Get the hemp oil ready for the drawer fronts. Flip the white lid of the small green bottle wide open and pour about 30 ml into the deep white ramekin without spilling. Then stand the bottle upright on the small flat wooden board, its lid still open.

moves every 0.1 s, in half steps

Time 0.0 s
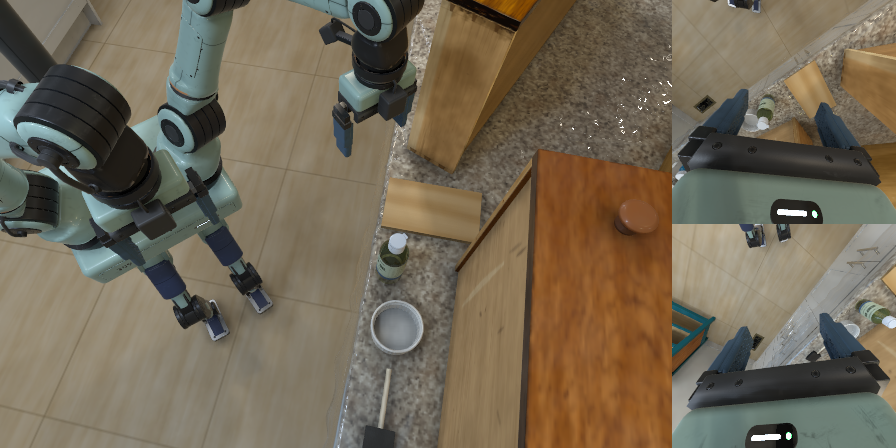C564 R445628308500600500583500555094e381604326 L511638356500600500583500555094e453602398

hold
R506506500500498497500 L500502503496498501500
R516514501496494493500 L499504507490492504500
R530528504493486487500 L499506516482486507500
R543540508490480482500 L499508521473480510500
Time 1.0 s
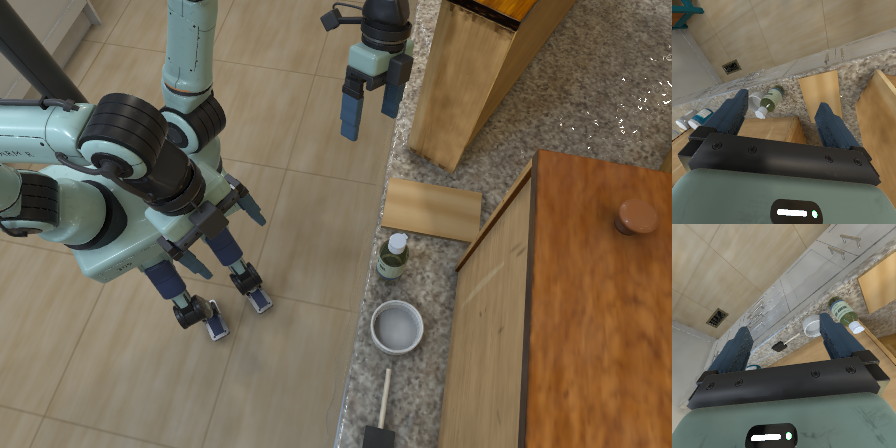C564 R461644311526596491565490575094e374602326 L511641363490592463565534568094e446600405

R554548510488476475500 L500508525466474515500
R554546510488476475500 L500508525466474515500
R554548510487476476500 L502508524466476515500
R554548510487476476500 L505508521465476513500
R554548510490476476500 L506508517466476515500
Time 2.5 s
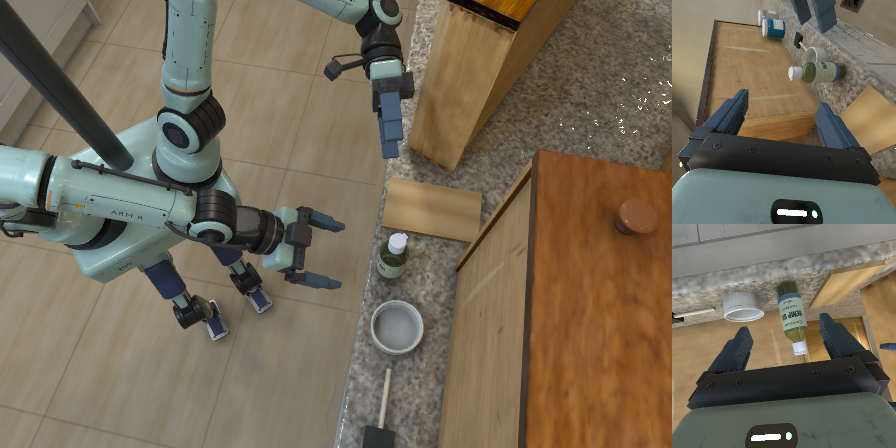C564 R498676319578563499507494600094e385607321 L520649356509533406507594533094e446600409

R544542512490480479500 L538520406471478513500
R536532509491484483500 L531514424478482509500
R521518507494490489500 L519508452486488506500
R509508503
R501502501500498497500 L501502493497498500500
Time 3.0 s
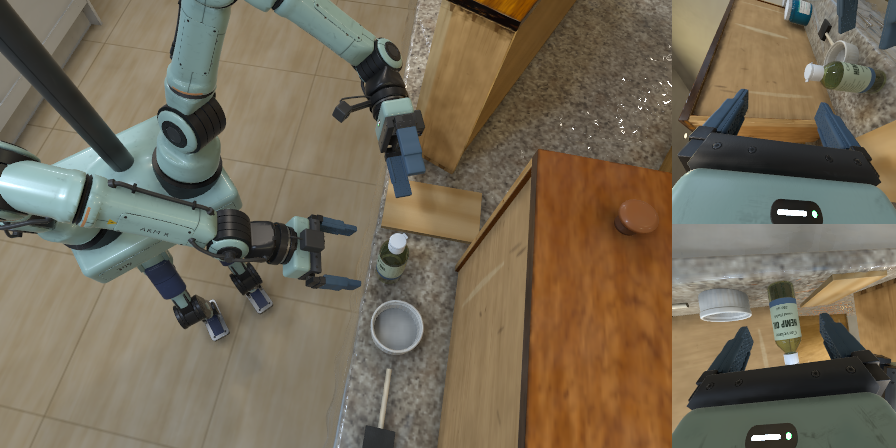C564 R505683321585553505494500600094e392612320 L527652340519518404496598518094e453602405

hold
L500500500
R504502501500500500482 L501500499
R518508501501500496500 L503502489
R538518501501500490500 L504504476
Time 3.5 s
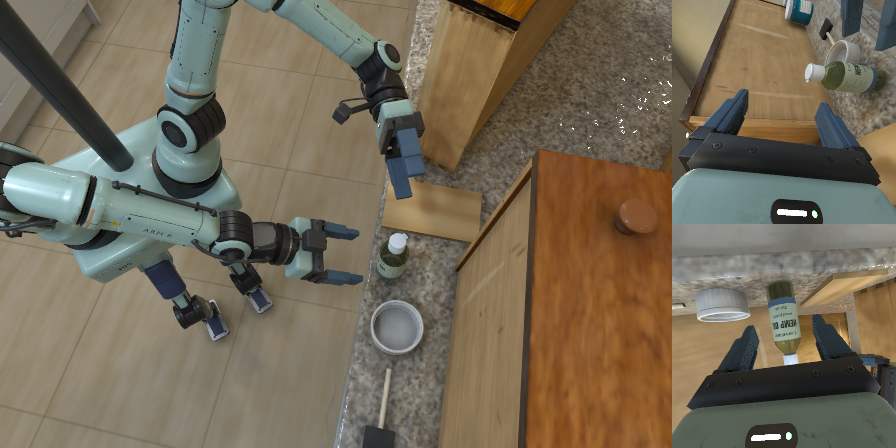C564 R507683321586551505494500600076e393613320 L527652339520517403497598517094e453602405

R564530500501500484500 L506508462
R581536503500500480500 L509512453
R582532504500500480500 L510514446
R572524503501500482500 L510512449
R554512502500500486500 L509508456
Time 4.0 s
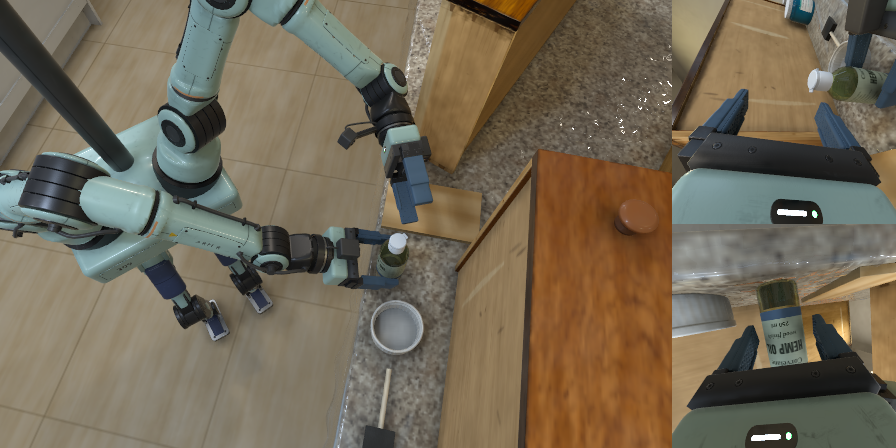C564 R525691322592539506494500600076e407624322 L529655328519517403497598517094e457603401

R535508501501500490500 L505506469
R518502501 L503504483
hold
hold
R500500500500500500460 L500500500
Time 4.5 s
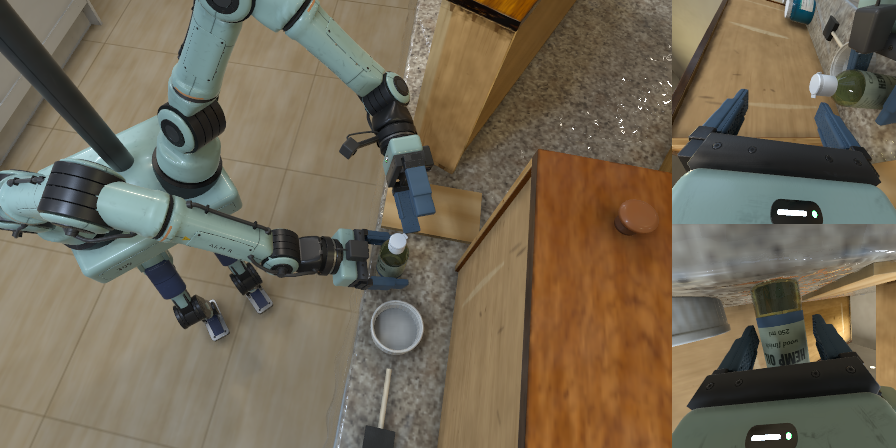C564 R528691322593536506494500600076e411629322 L530655325520517403497598517094e459604400

R500500500500500500460
R500500500500500500460
R500500500500500500460
R500500500500500500490
R500500500500500500490
R500500500500500500490
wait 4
L501502487
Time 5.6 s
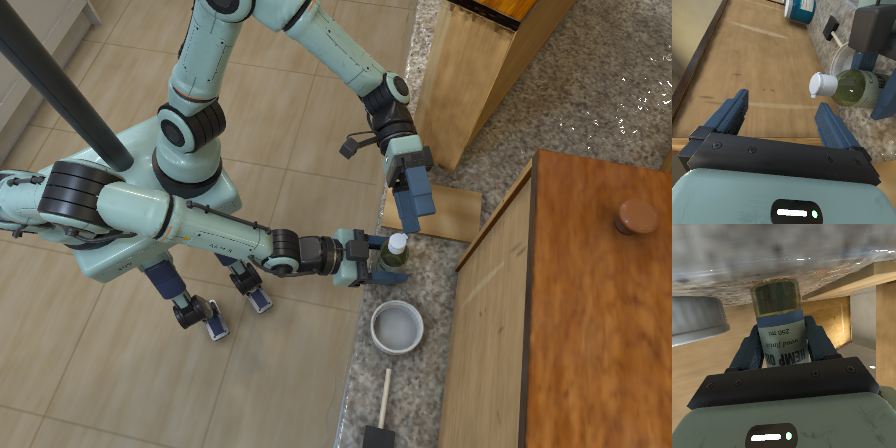C564 R528691322593536506494500600055e411629322 L530655325520517403497598517094e459604400

L502502477
L502502469
L502500472
L501500476
L500500483
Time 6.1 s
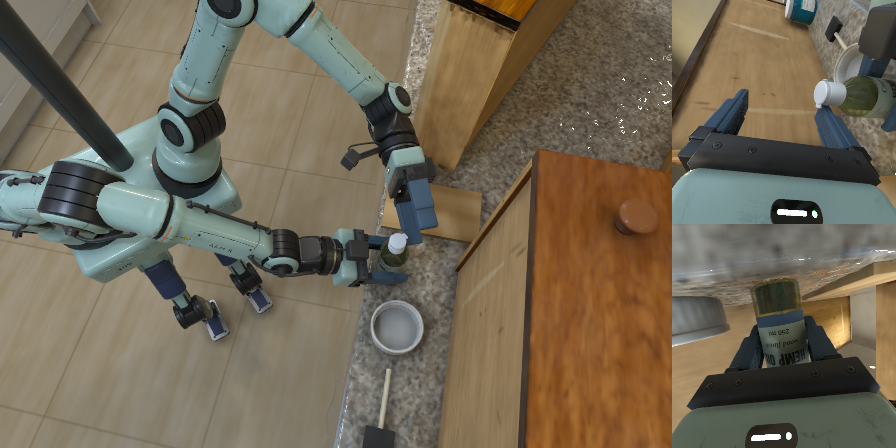C564 R528691322593536506494500600055e411629322 L531656319519517403497598517094e460605398

L498498490
L497496497
L499492499
L499488499
L500486500
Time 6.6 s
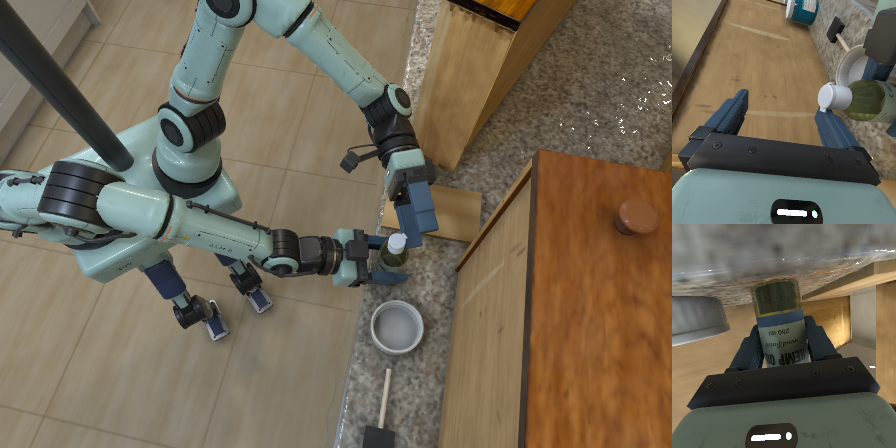C564 R528691322593536506494500600055e411628322 L530655318520517403497598517094e460605398

L500484500
L499482499
L496480499
L491478495
L489480492
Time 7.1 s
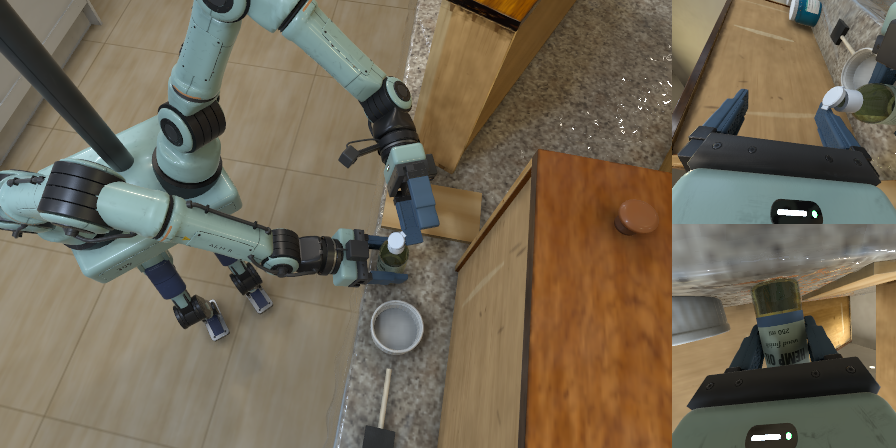C564 R528691322593536506494500600055e411629322 L530650317520517403497598517094e458604399

L483484486
L478490485
L474496481
L473502479
L473508479
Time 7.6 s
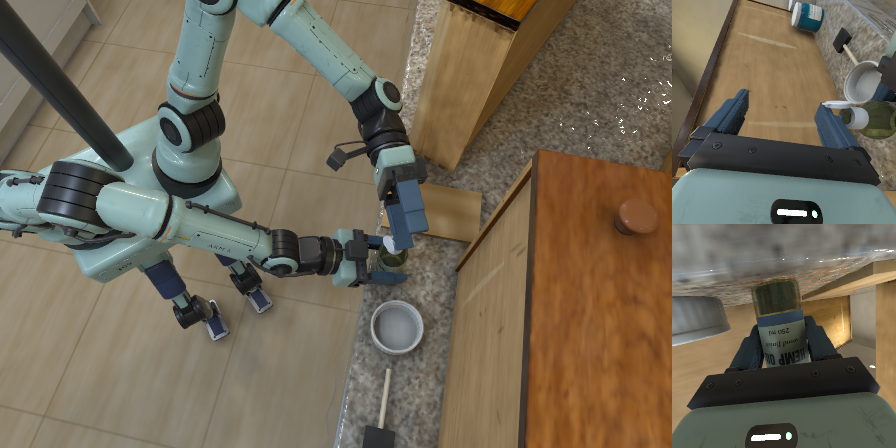C564 R528691322593536506494500600055e411628322 L524648313520517404497598517094e455602401

L474506481
R500502500 L480504486
L484502490
hold
L497500497
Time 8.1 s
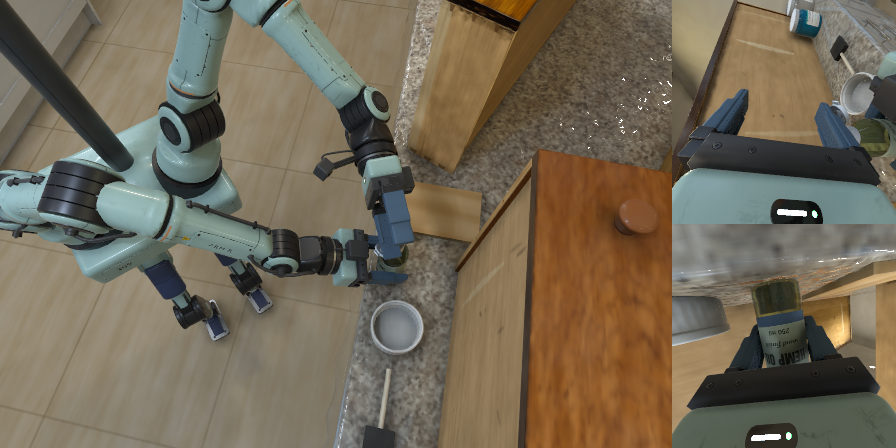C564 R528691322593536506494500600055e411628322 L520649310520517403497598517094e454602402

hold
hold
hold
L496484510
L492464523
L488444547
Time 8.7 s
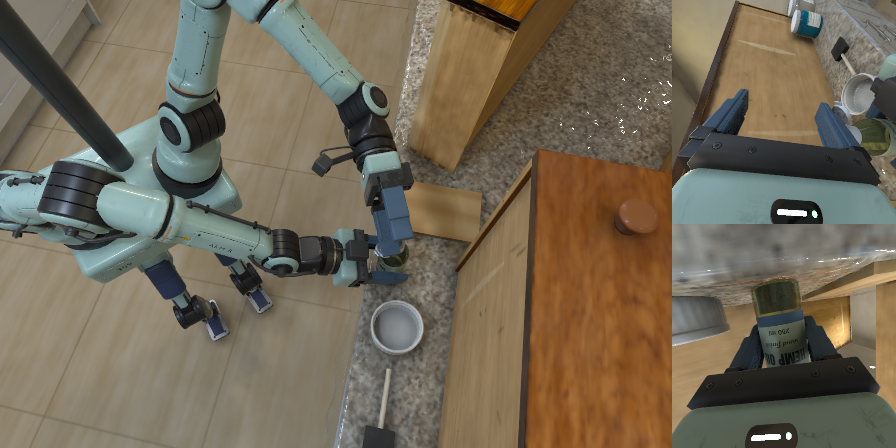C564 R528691322593536506494500600055e411628322 L519646312520517403497598517094e451601404

R499498499 L484434565
R500480492 L485428580
R501454482 L485428582
R503424459494500500500 L485430582
R504418438487500499500 L485434580
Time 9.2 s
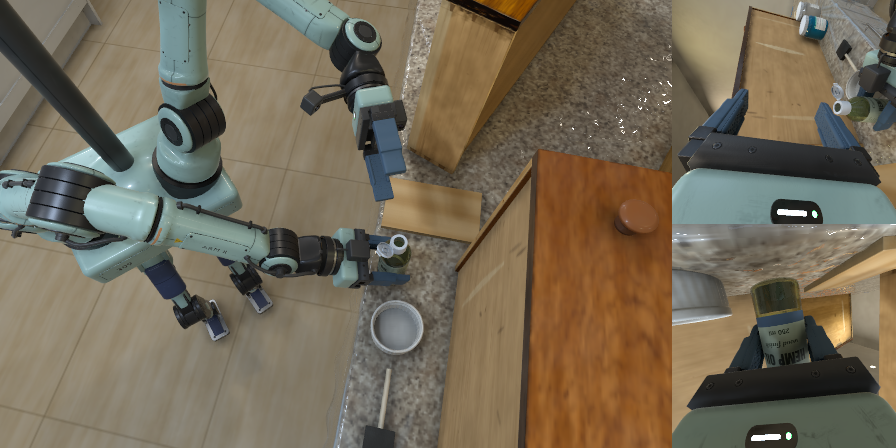C564 R528684319593536506494501600055e408627319 L516630329520517404497598517094e438600415

R505438411474502498500 L486444567
R506470392465500499500 L490458551
R508494382459500499500 L495476528
R506502378456500499500
R506504384458500498500
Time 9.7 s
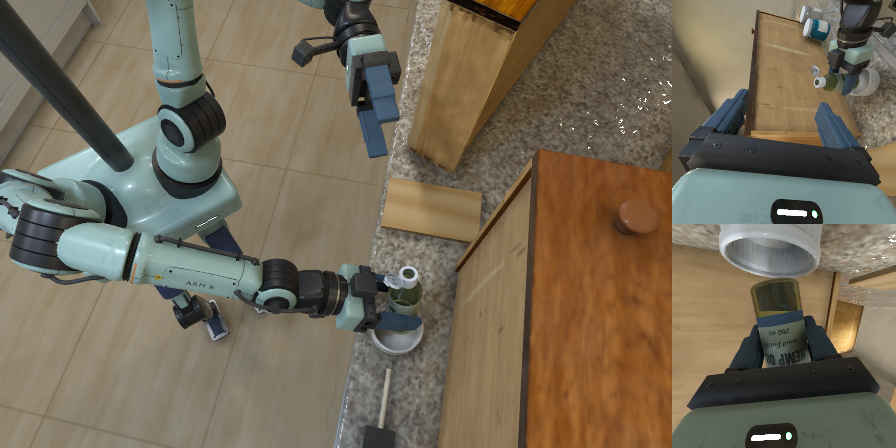C564 R530676297593536497494525597055e405631307 L513621340520517404497598517094e431600419

R506508392458502498500
R505522414458502498500
R505532443458500498500
R504530467463500498500
R502522480472500498500
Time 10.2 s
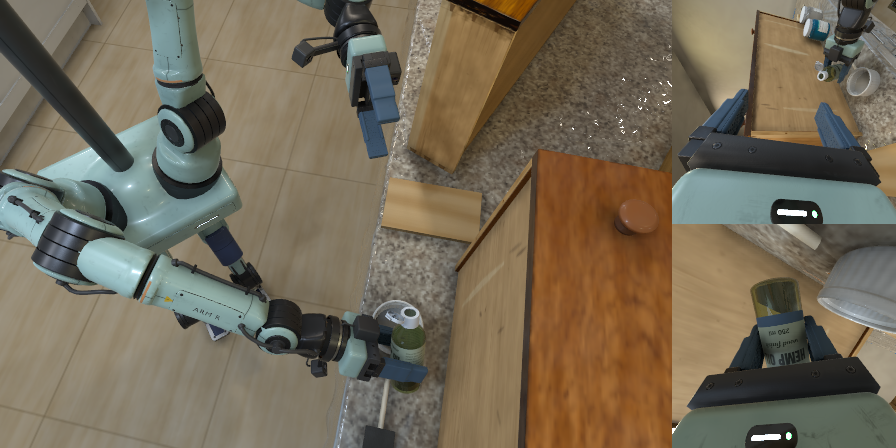C564 R531681277594531485494556582055e410637309 L513621340520517404497598517094e431600419

R501512487484502499500
hold
hold
hold
hold
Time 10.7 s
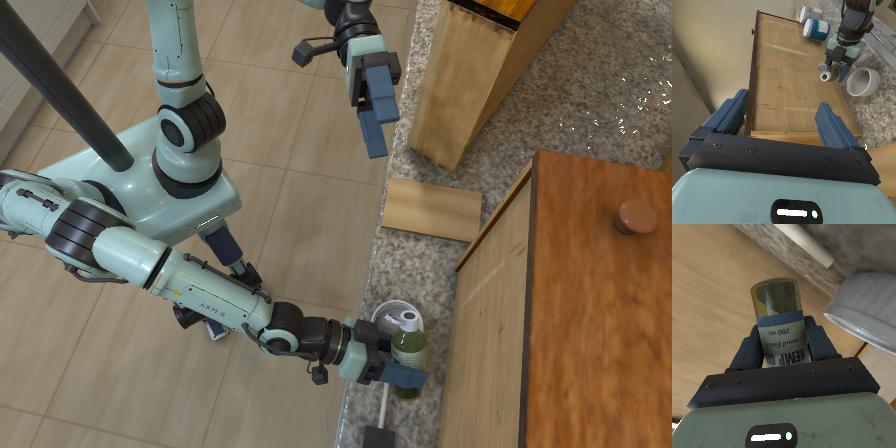C564 R531683275594529481496564577055e412637312 L513621340520517403497598517094e431600419

R500504497492500500500
R500504492483500500500
R501506487473500499500
R501506482466500498500
R501510482460500498500
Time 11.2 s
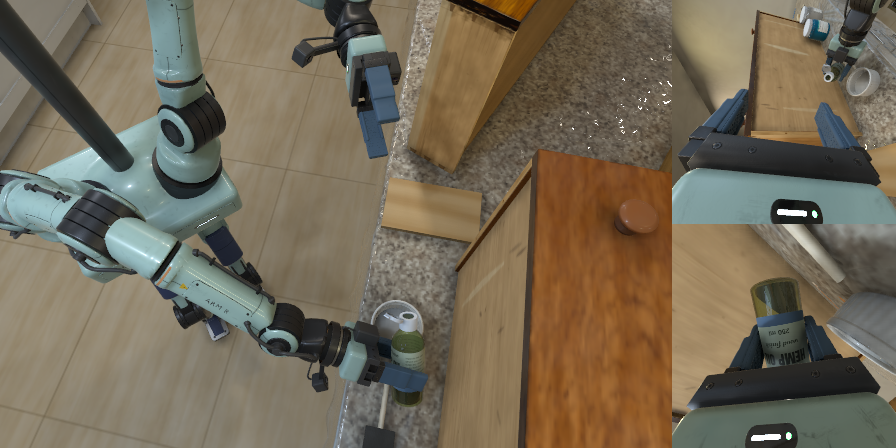C564 R531684273594525477496575566055e415638316 L513621340520517403497598517094e431600419

R501510482459500497500
R501512484459500497500
R501512484459500497500
R501508487459500497500
R501502490459502497500
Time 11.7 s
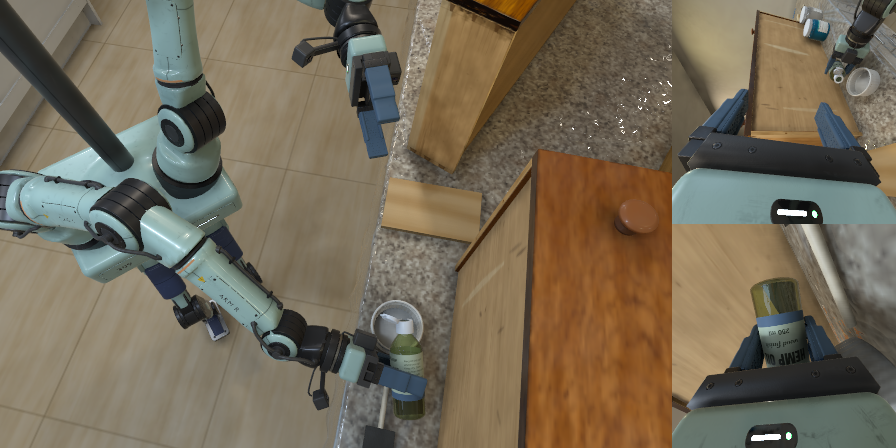C564 R531687269595514471497593537055e421645324 L513621340520517403497598517094e431600419

R500494494459502497500
R499488496458500498500
R500484497459500499500
R500484500460500498500
R500482503460500498500
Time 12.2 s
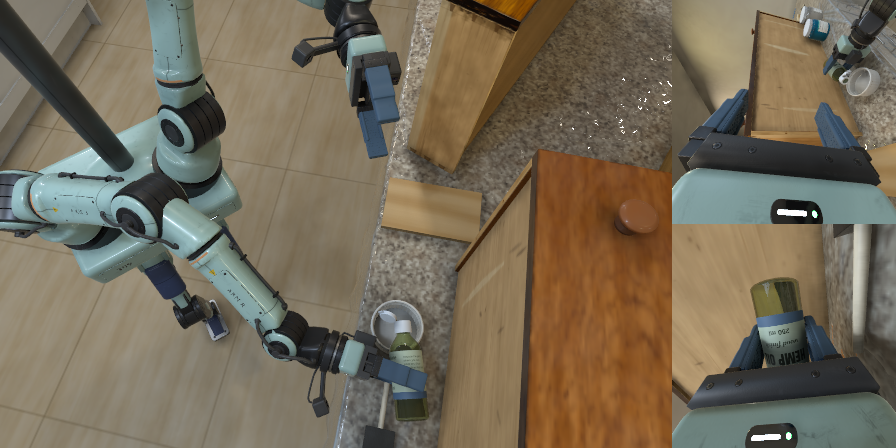C564 R532684268595502468499600504055e425650330 L513621340520517403497598517094e431600419

R499484504460500498500
R500484506466500498500
R500488506474500498500
hold
hold
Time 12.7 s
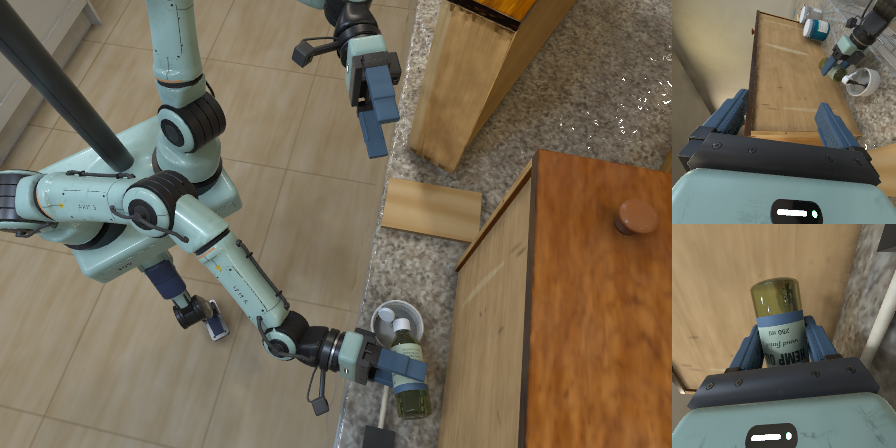C564 R531681269595493469501598480055e427653333 L513621340520517403497598517094e431600419

hold
hold
hold
hold
hold
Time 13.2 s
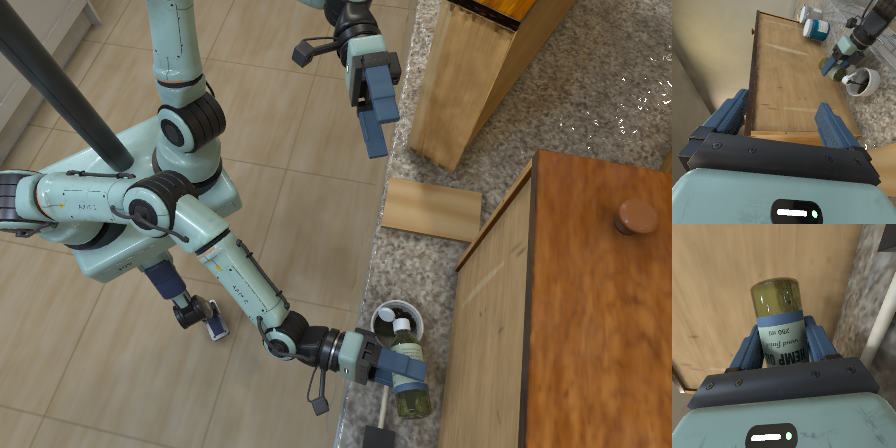C564 R531681269595493469501598480055e427653333 L513621340520517403497598517094e431600419

hold
hold
hold
hold
hold
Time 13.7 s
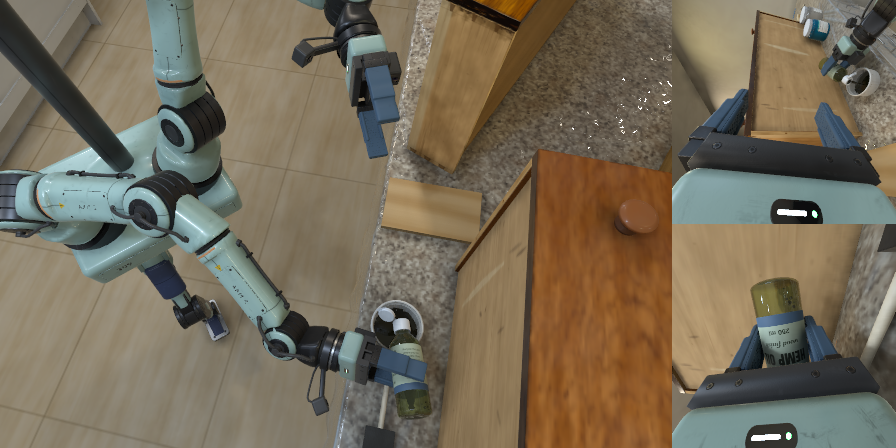C564 R531681269595493469501598480055e427653333 L513621340520517403497598517094e431600419

hold
hold
hold
hold
hold
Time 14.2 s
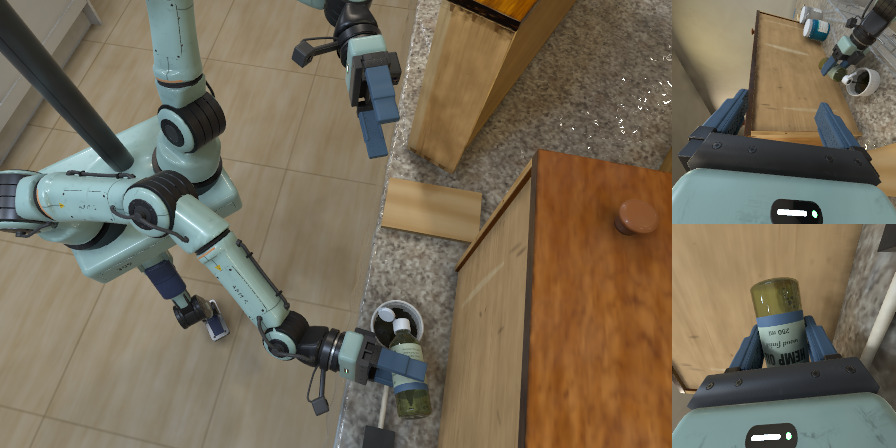C564 R531681269595493469501598480055e427653333 L513621340520517403497598517094e431600419

hold
R500506497513500501500
R500514494527500501500
R500516494537500502500
R500518494537500502500
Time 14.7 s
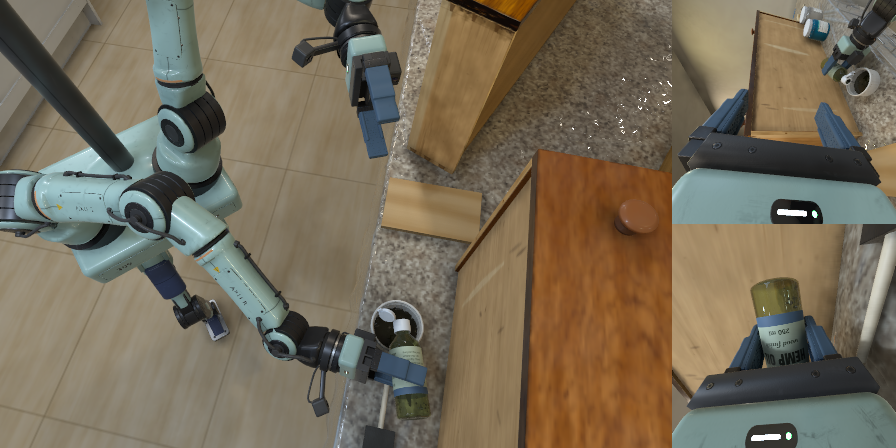C564 R531684268595498468500600494055e426651331 L513621340520517403497598517094e431600419

R500514497537500502500
R500516500538500504500
R500512503540500502500
R500512503540500502500
R500506506537500502500
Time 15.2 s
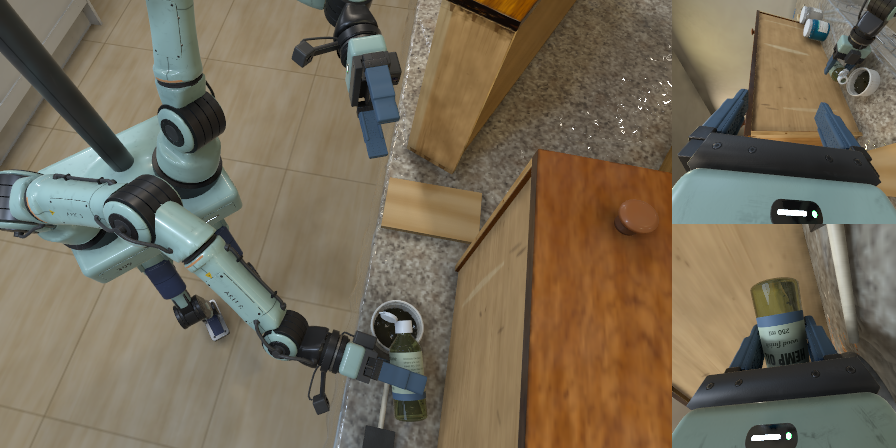C564 R532687268595509469499597525055e423647326 L513621340520517403497598517094e431600419

R499500507537500502500
R500492511537500502500
R499488510537500502500
R499488510531498502500
R499490507524498501500e487484485
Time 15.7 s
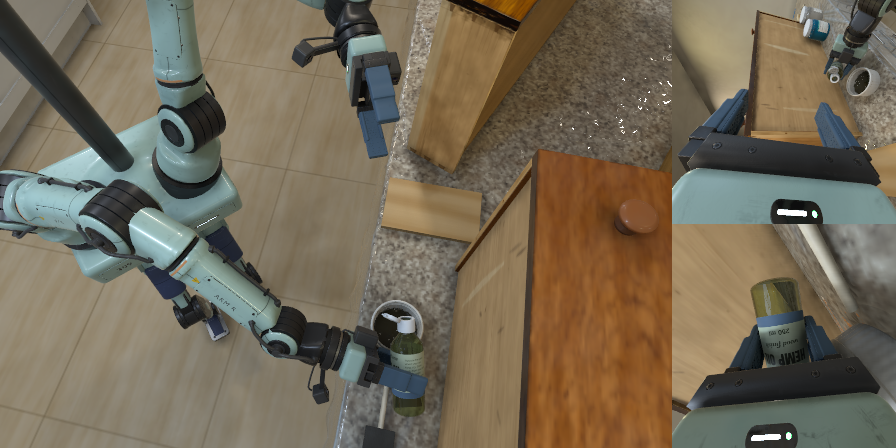C564 R531685270594520473497585552055e418641320 L513621340520517403497598517094e431600419

R499496504513500501500e494492494
hold
hold
hold
hold
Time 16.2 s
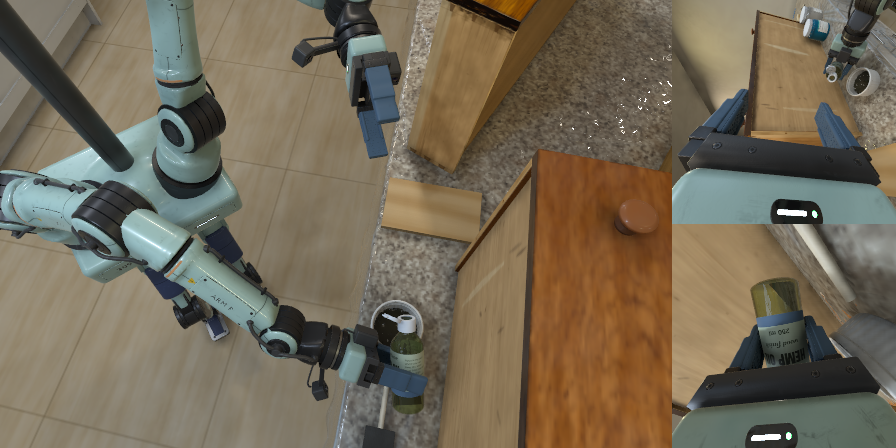C564 R531685271594522474497582557055e417640320 L513621340520517403497598517094e431600419

hold
hold
hold
hold
hold
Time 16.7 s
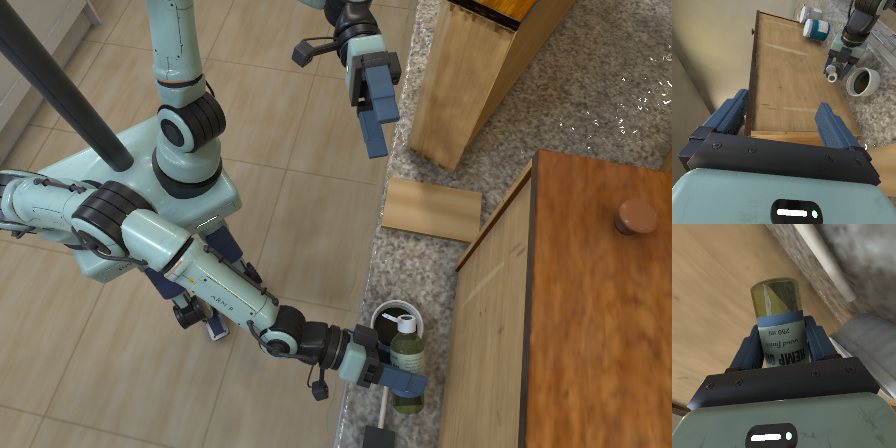C564 R531685271594522474497582557055e417640320 L513621340520517403497598517094e431600419

R500492506508500500500
R500486511518500501500
R500476517530500501500
R498472520537500502500
R499468527542498502500
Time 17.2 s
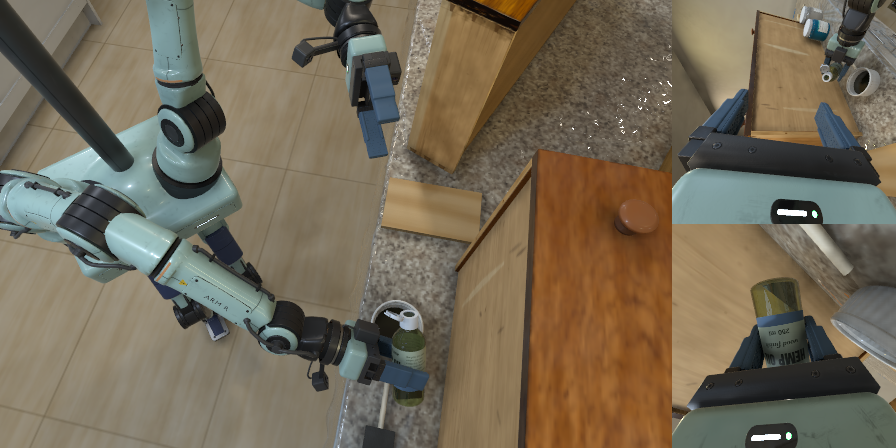C564 R531682273594525477496574568055e414637315 L513621340520517403497598517094e431600419

R499466533544498503500
R502468544542500502500
R507472559542500502500
R516486587537500502500
R523498608530500501500
